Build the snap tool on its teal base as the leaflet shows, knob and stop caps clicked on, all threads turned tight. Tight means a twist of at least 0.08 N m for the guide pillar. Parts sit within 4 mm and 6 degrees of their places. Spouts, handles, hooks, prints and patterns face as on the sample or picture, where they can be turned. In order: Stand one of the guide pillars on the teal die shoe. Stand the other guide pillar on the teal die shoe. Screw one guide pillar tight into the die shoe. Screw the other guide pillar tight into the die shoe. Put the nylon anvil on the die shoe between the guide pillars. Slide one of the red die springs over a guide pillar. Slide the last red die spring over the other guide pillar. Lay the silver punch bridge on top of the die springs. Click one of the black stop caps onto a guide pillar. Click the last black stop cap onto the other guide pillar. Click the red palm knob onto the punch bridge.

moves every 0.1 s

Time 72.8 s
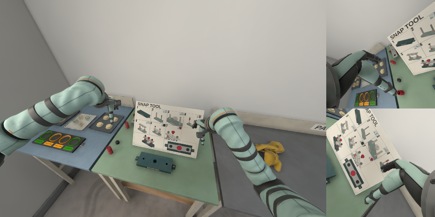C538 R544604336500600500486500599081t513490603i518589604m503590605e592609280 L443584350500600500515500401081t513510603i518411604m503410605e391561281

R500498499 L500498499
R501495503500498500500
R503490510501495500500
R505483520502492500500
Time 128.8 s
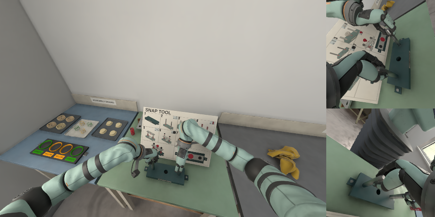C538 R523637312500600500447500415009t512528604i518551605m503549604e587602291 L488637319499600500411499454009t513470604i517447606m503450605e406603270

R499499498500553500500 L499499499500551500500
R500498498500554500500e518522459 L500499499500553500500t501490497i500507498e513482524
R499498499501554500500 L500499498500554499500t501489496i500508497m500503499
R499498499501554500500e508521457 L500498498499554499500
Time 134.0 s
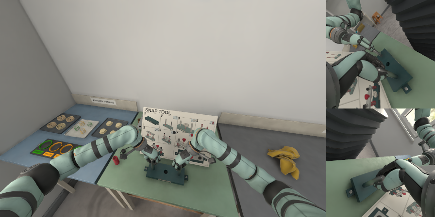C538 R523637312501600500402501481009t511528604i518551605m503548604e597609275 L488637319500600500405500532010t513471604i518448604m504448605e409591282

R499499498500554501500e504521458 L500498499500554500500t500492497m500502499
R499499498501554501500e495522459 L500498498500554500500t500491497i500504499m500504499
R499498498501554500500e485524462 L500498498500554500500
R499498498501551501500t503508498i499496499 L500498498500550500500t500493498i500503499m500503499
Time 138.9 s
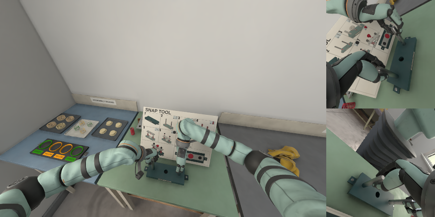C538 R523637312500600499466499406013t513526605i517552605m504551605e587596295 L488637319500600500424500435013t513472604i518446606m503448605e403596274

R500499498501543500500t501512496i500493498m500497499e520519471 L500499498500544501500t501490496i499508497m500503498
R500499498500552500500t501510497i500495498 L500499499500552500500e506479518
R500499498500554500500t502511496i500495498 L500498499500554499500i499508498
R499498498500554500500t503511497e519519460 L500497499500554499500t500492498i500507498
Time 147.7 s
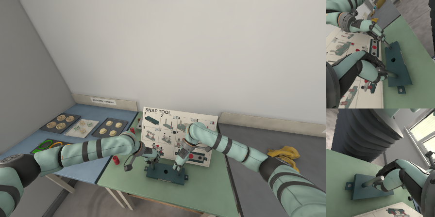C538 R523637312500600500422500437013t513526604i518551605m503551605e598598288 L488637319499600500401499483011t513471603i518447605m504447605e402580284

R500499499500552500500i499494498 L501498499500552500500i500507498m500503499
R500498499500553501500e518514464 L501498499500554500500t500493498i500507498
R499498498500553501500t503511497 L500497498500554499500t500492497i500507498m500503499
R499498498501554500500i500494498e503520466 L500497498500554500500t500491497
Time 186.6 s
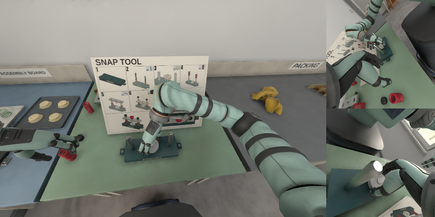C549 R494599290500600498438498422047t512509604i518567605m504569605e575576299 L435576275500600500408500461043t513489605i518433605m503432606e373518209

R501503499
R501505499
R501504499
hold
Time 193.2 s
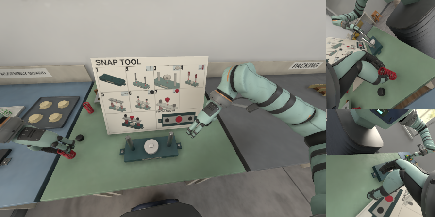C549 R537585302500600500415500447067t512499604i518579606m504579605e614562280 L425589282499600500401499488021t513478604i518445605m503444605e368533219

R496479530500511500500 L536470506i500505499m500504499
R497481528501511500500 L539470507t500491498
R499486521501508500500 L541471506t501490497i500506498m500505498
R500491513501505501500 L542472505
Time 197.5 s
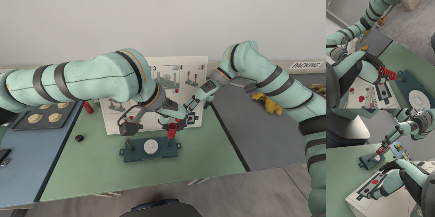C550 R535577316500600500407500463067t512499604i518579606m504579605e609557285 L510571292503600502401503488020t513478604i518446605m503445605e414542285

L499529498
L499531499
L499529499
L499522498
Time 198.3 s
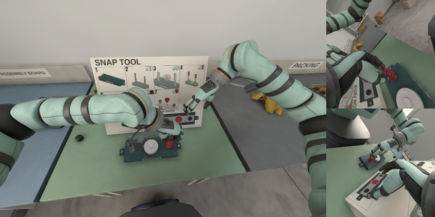C550 R535577316500600500407500463067t512499604i518579606m504579605e610557285 L510590292503600502401503488020t513478604i518446605m503445605e413556284

hold
hold
Lt500494499i500503499m500503499
Lt500498500i500501500m500501500
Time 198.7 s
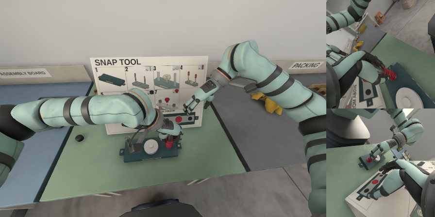C550 R535577316500600500407500463067t512499604i518579606m504579605e610557285 L510591292503600502401503489021t513478604i518446605m503445605e413556284

Lt500501500i500499500m500499500
Lt500501500
Lt500502500i500498500m500498500
Lt500502500i500497500m500497500
Lt500505500i500493500m500493500
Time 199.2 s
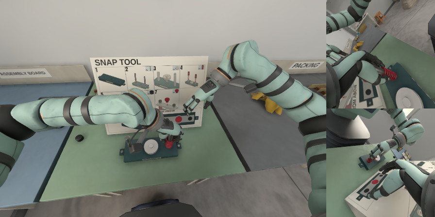C550 R535577316500600500407500463067t512499604i518579606m504579605e610557285 L510591292503600502401503489026t513481604i518443605m503442606e413556284

Lt500506500i500492500m500493500
hold
hold
hold
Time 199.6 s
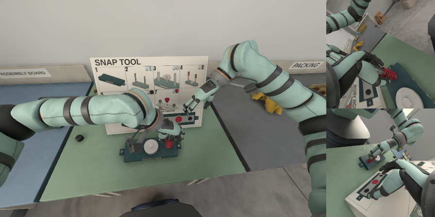C550 R535577316500600500407500463067t512499604i518579606m504579605e610557285 L510591292503600502401503489039t512486604i518435605m503435606e413556284

hold
L500497498
L500490498
L499481499t500502500i499498500m500498499
L498471499t500504500i499496500m500496499
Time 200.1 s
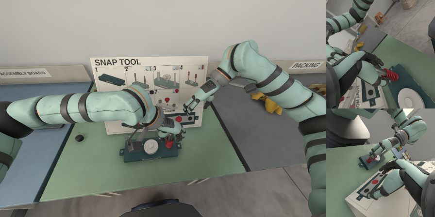C550 R535577316500600500407500463067t512499604i518579606m504579605e610557285 L510587292503600502401503489039t512487604i518435605m503435606e413553285

L497463500t500503500
L493456502i500498500
L488453505501500500500
L478458510503501499500
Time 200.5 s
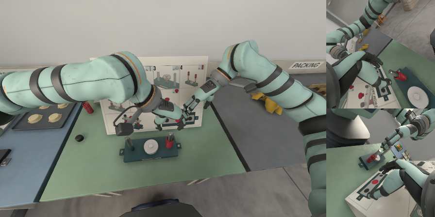C550 R535577316500600500407500463067t512499604i518579606m504579605e609557285 L507569294503600503401503488046t512490604i517432605m503431605e412540284

L468468514503502499500
L459484517503502500500
L455499518504502500500
L454509516504503500500
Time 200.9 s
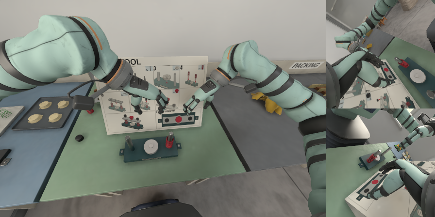C550 R535577316500600500407500463067t512499604i518579606m504579605e610557285 L491561302505600509400505492046t512490604i518432605m503431605e399539277

L454514513503503501500
L454515511502503502500
L453514508501504502500
L452513505500504503500
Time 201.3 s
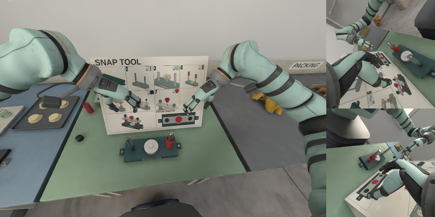C550 R535577316500600500407500463067t512499604i518579606m504579605e610557285 L470568307504599512400504498046t512490604i518432605m503431605e387546266

L452511503500503504500
L452509502499503504500
L451508503498503505500
L451508507497502504500
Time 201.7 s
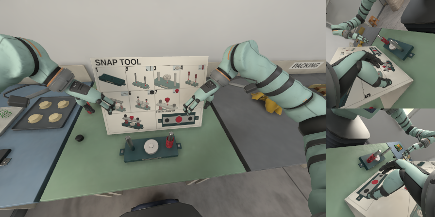C550 R535577316500600500407500463067t512499604i518579606m504579605e610557285 L448573309499599510400499503046t512490604i518432605m503431605e378546256

L453508512497500503500
L456508519497498503500
L460509526496496501500
L465511532496494500500
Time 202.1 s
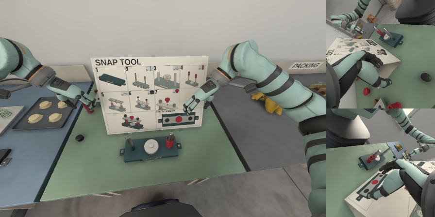C549 R535577316500600500407500463067t512499604i518579606m504579605e610557285 L428577318497600505400497500046t512490604i518432605m503431605e377547254

L469512536497493499500
L475514536498493499500
L481516533498493499500
L488515522499495499500
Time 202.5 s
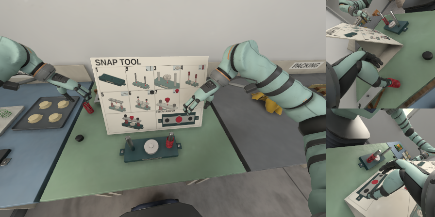C550 R535577316500600500407500463067t512499604i518579606m504579605e610557285 L417584333500600500400500491046t512490604i518432605m503431605e384551262

L495512511500497500500
L499507504
L501504501
hold
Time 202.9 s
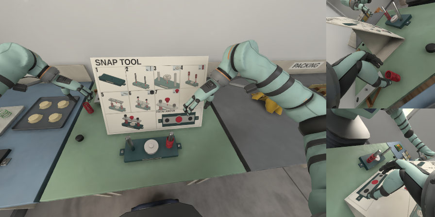C550 R535577316500600500407500463067t512499604i518579606m504579605e610557285 L415588336500600500401500488046t512490604i518432605m503431605e385553264

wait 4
L501498498
hold
hold
hold
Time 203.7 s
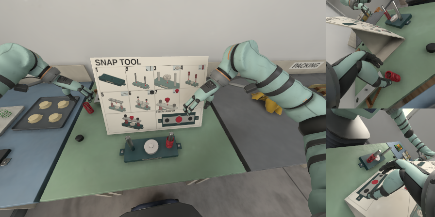C550 R535577316500600500407500463067t512499604i518579606m504579605e610557285 L415588336500600500401500488046t512490604i518432605m503431605e385553264

L500507499
L500515499
L500516499
L500513499
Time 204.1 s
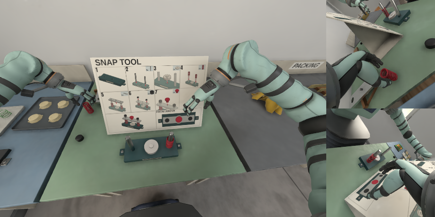C550 R535577316500600500407500463067t512499604i518579606m504579605e610557285 L415595336500600500401500488046t512490604i518432605m503431605e386556264

L501506499
L501500499
hold
Lt500497500i500503500m501502500
Lt500491500i500508500m501508500
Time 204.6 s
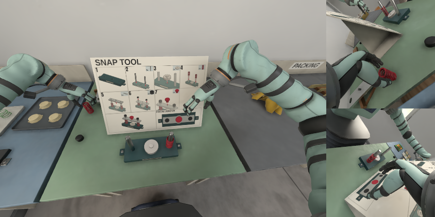C550 R535577316500600500407500463067t512499604i518579606m504579605e610557285 L415596336500600500401500488043t512488604i517433605m503432605e386557264

Lt500488500i500512500m500511500
Lt500489500i500512500m500511500
Lt500499500i500501500m500500501
Lt501495499i500504499m500501500
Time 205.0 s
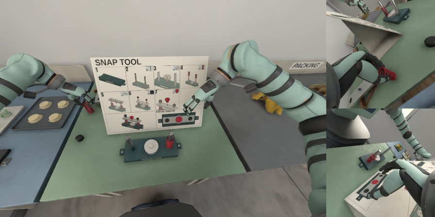C550 R535577316500600500407500463067t512499604i518579606m504579605e610557285 L415596336500600500401500488025t512479605i518443606m504441605e386557264

Lt501492498i500505498m500502499
Lt501490498i500507499m500505499
Lt500494498i500505499m500503499
Lt500493499i500505499
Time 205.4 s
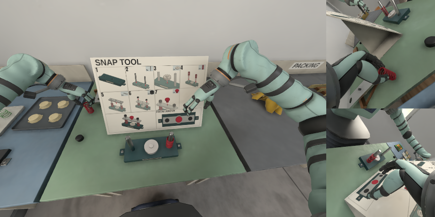C550 R535577316500600500407500463067t512499604i518579606m504579605e610557285 L415596336500600500401500488021t513477604i518445605m503443605e386557264

hold
Li500505499
Lt501492498i499506499m500503500
L500497498
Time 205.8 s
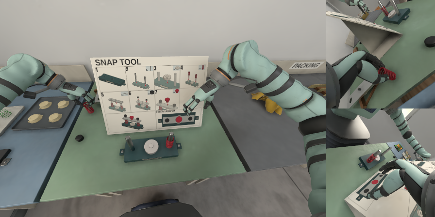C550 R535577316500600500407500463067t512499604i518579606m504579605e610557285 L415596336500600500401500488021t512477604i518445605m503443605e386557264

L502490496
L506481492
L515476481
L523474470
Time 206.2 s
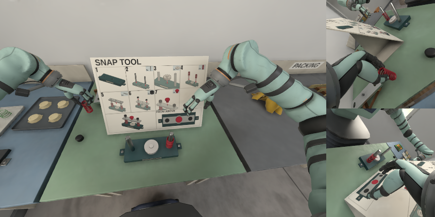C550 R535577316500600500407500463067t512499604i518579606m504579605e610557285 L420588330499600500401499488020t513477604i517445606m503443606e383554261

L528475463t501490498i500507498m500503499
L531477462t501489497
L533479463t501488497i500508498m500504499
L535480464
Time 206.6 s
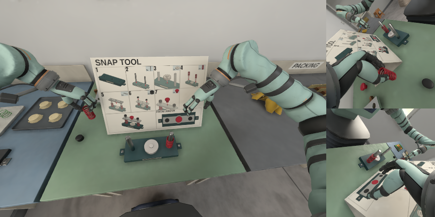C549 R535577316500600500407500463067t512499604i518579606m504579605e610557285 L433579315499600501401499488020t513477604i518445605m503443606e377549252

L537480466
L539480468m500504498
L542481471
L544481474
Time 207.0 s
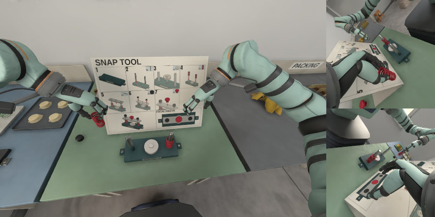C549 R535577316500600500407500463067t512499604i518579606m504579605e610557285 L451571301499600500401499488020t513477604i518445606m503443605e376545252

L545480476499501499500
L544479477
L542479478
L538483480
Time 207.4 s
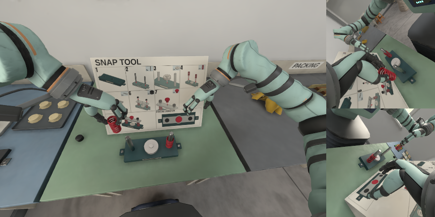C550 R535577316500600500407500463067t512499604i518579606m504579605e610557285 L470562292499600500401499489020t513477604i518445606m503443605e382539261

L528493485
L516502490
L506505495
L501504498
